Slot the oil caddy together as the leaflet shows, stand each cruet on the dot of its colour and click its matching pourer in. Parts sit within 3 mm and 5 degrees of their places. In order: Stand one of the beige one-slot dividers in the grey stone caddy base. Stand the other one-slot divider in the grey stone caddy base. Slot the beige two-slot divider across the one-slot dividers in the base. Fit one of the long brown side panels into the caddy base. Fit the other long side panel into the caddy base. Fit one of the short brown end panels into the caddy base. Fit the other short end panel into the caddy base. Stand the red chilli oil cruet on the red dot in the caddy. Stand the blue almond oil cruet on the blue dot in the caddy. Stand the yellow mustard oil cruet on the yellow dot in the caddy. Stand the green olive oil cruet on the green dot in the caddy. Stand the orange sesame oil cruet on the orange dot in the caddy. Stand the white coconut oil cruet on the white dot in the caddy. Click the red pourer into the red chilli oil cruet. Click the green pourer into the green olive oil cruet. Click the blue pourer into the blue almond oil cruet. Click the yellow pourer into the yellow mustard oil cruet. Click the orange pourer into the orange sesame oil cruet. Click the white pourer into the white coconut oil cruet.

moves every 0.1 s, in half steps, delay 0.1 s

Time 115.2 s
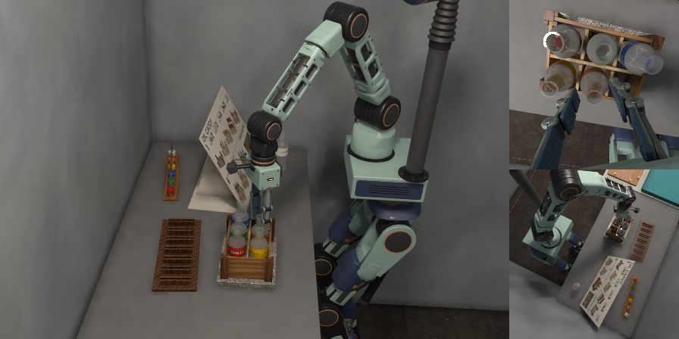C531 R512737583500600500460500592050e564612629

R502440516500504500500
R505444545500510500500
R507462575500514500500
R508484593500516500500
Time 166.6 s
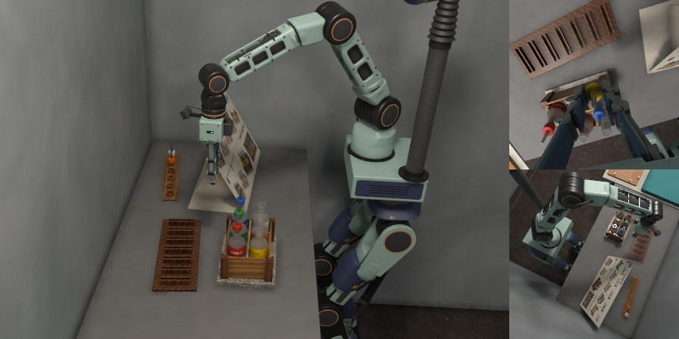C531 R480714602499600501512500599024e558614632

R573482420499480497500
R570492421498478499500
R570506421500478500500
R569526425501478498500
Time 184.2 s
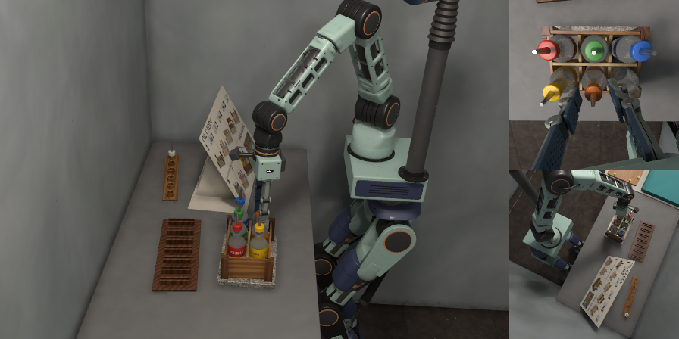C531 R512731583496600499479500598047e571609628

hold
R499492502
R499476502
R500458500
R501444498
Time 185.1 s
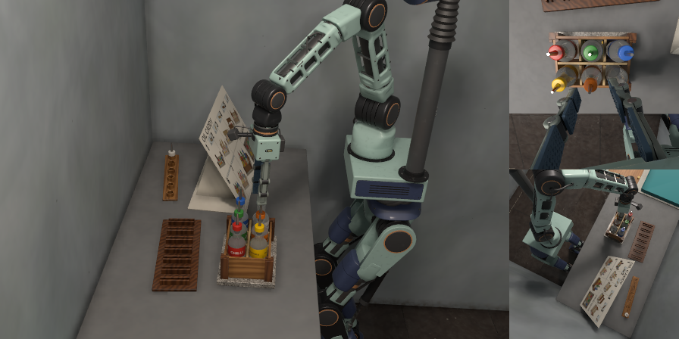C531 R509715586495600499481501598047e576605634

R442464580502508501500
R442472586502508501500
R442474586499506502500
R442474586499506502500
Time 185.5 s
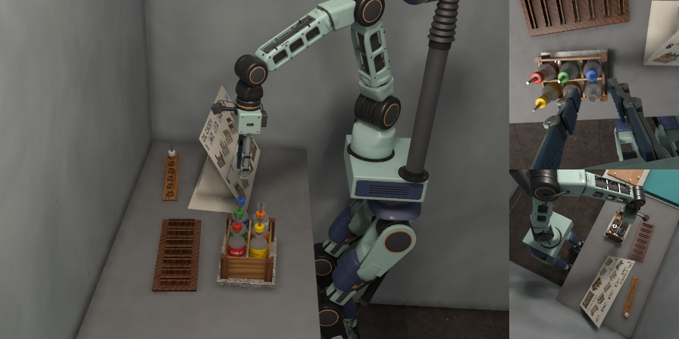C531 R498706603495600499486500599047e575604640

R441476588502506501500
R441478588502506501500
R443478589502506501500
R444478587501506503500
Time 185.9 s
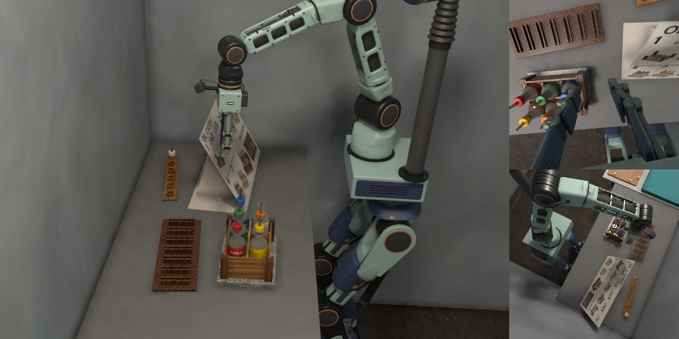C531 R485701623494600499490500600047e570605644

R442480586501506503500
R441484588502506501500
R440490590499506502500e455520509
R442498591499506502500
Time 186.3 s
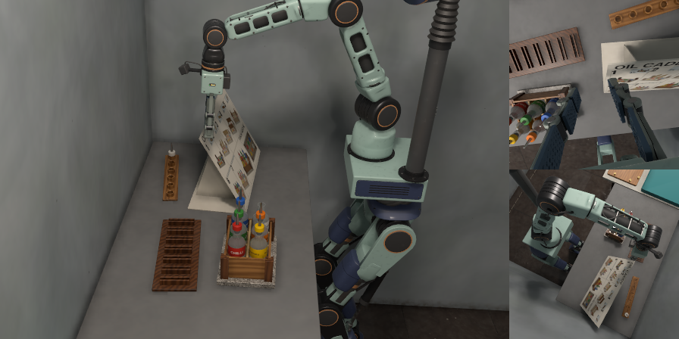C531 R472696642494600500495500600047e562608647

R445510589501506503500
R449526589501508503500
R454540589501508503500
R459548587501506503500
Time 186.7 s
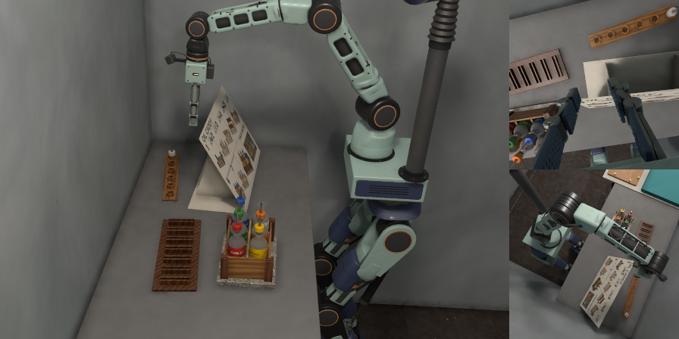C531 R460698662493600500500500600047e551614651

R462552584501506503500
R464554585501506503500
R464556585501506503500
R467558584501506503500
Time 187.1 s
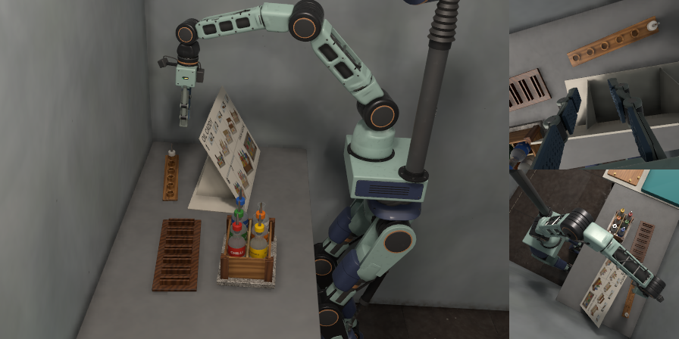C531 R452710681493600500505500600047e540622658

R467558584501506503500
R467558582501506503500
R467560582501506503500
R469560584501506503500
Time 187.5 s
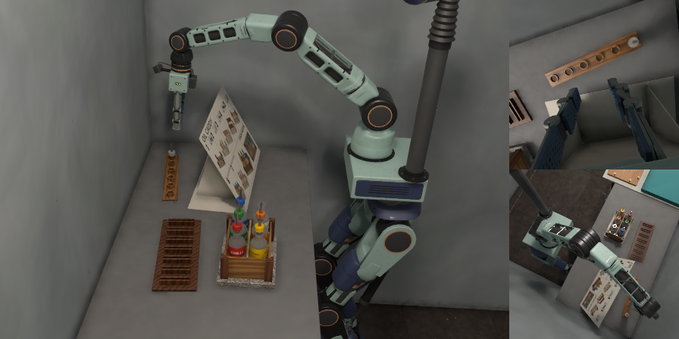C531 R444723700492600501509500600047e530633668

R469562583501506503500
R472566582501508503500
R476568572501508503500
R483570560501506503500
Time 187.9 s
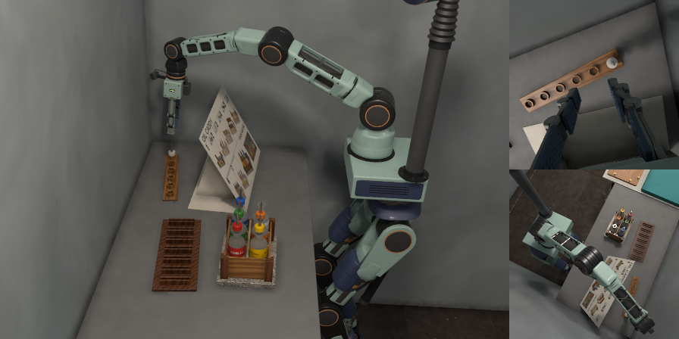C531 R438737718492600502514500599047e522650680

R489562541
R493548521499502502500
R496528509
R498512504
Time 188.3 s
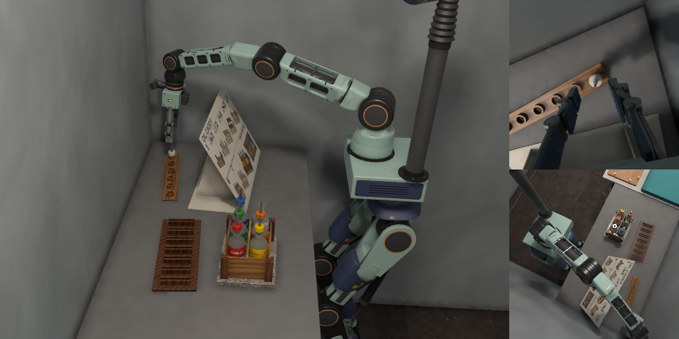C531 R436750728491600501517500599047e519663688

hold
hold
hold
hold
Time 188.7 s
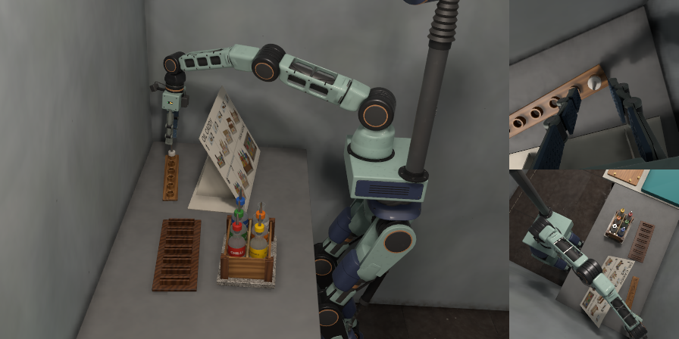C531 R435752728491600501517500598047e519664688

R501522498
R501544498
R501554498
R500550500
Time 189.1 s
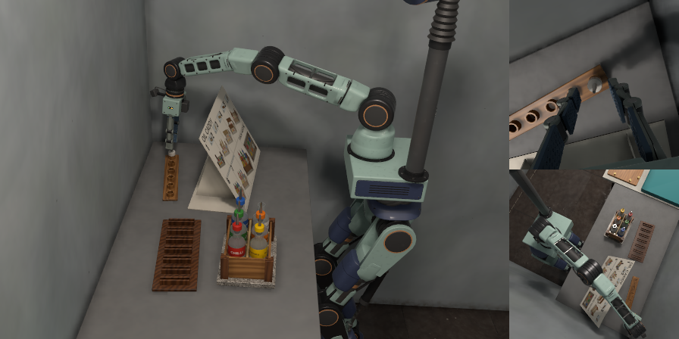C531 R435758728491600501517500598047e518666688

R500542500
R499530502
R500516500
hold
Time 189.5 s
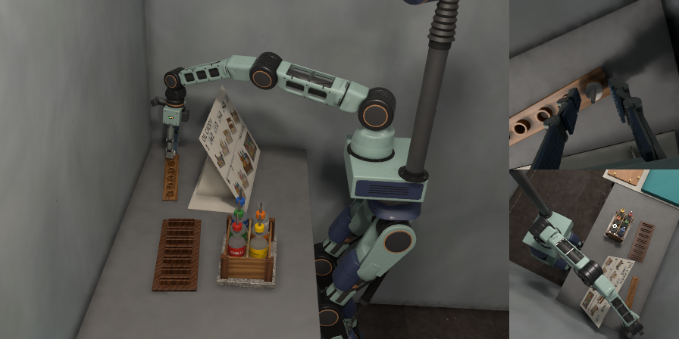C531 R436766728491600501517500598047e517671689

hold
R500500500502500501500
hold
hold
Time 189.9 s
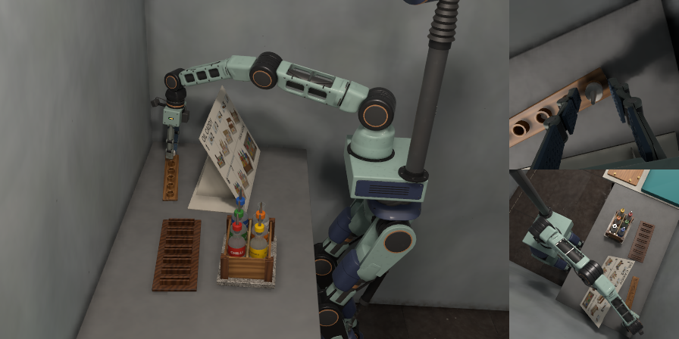C531 R436766728490600502517500598047e517671688

R500498500500500500460
R500498500500500500460
R500500500500500500460
R500500500500500500467
